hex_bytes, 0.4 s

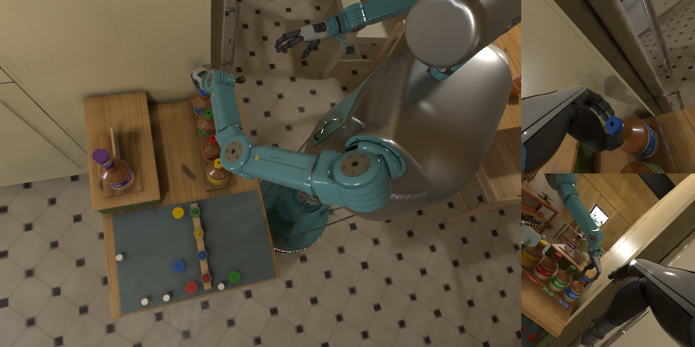R 241 883 721, -47 88 -11, -86 -48 -19, 96, tips 15 -12 123, 21 106 124, 4 106 125. L -49 1017 630, -1 100 0, 62 1 -78, 37, tips 15 -21 124, 24 -73 125, 6 -73 125. Base. Camera 1194, 14 94 30, 99 -15 0

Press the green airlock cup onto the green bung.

80080080080080080000080080080080080080080080080072A90469B7E67FE7B966580186180080079A8008007A3801800800800
